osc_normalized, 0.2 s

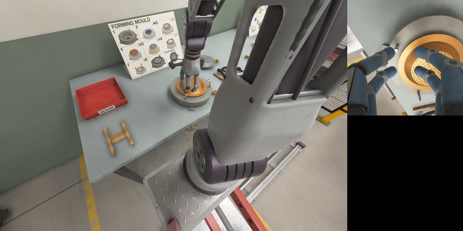R 611 -144 112, 0 0 -100, 94 -34 0, 30, tips 18 -23 147, 18 23 147, -18 24 146, -18 -23 146. Base. Camera 284 151 490, 48 -31 -82, -54 -84 0

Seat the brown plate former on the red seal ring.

[-0.015, 0.023, -0.010, -0.001, -0.001, -0.232, 0.52, 0.000, 0.000, 0.000, 0.000, 0.000, 0.000, 0.000, 0.000, 0.000, 0.000, 0.000, 0.000, 0.000, 0.000, 0.000]
